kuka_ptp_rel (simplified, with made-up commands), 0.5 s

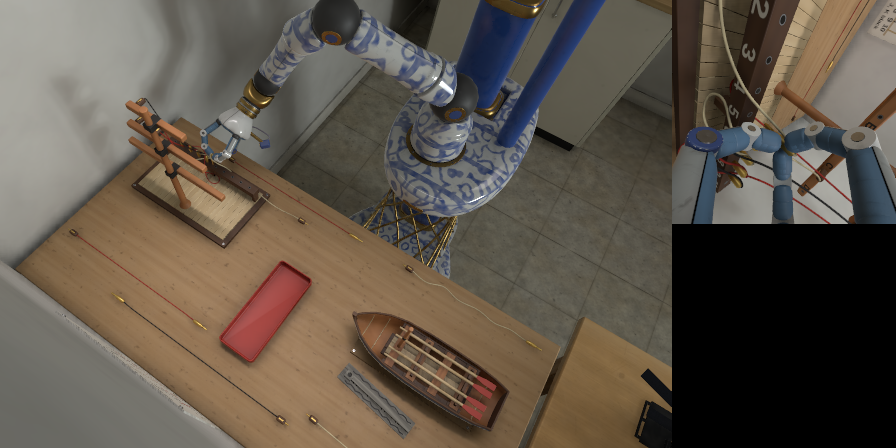R joints 58 51 -16 104 106 58 -145, 417 -470 111, 82 -16 -54, 53 -11 84, 6, tips 0 -12 131, 9 4 131, -11 4 131. Torso joints 590. Base. Camera 884 164 1152, -42 -22 -88, -55 83 6

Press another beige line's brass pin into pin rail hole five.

PTP_REL {A1 -0.67, A2 1.43, A3 -0.30, A4 -0.46, A5 0.33, A6 -1.79, A7 -0.22}
GRIP(0.0)
SET_index({index_x -0.5, index_y -1.0, index_z -0.6})
